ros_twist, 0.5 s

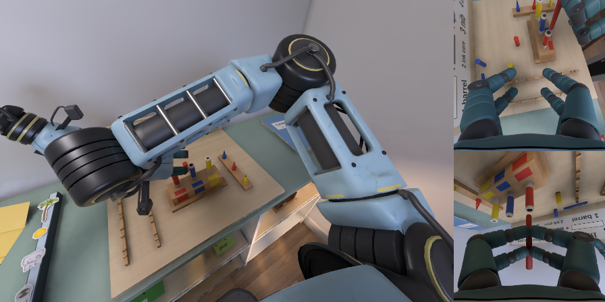R 440 -56 184, 62 -35 -71, 49 87 1, 0, tips 19 -6 108, 19 7 108, -19 8 109, -19 -9 109. L 524 67 184, -11 -60 -79, -98 17 0, 39, tips 19 28 131, 19 -28 131, -19 -28 131, -19 28 131. Base. Camera 126 -42 470, 64 -38 -67, -51 -86 0

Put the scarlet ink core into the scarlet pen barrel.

right_twist: {linear: {x: 0.005, y: -0.001, z: -0.023}, angular: {x: -0.04, y: -0.03, z: 0.00}}
right_gripper: {position: 0.000}
right_thumb: {thumb_x: 0.000, thumb_y: 0.000, thumb_z: 0.000}
right_index: {index_x: 0.000, index_y: 0.000, index_z: 0.000}
right_middle: {middle_x: 0.000, middle_y: 0.000, middle_z: 0.000}
right_ring: {ring_x: 0.000, ring_y: 0.000, ring_z: 0.000}
left_twist: {linear: {x: 0.000, y: 0.000, z: 0.000}, angular: {x: 0.00, y: 0.00, z: 0.00}}
left_gripper: {position: 0.039}
left_thumb: {thumb_x: 0.000, thumb_y: 0.000, thumb_z: 0.000}
left_index: {index_x: 0.000, index_y: 0.000, index_z: 0.000}
left_middle: {middle_x: 0.000, middle_y: 0.000, middle_z: 0.000}
left_ring: {ring_x: 0.000, ring_y: 0.000, ring_z: 0.000}
cmd_vel: {linear: {x: 0.000, y: 0.000}, angular: {z: 0.000}}
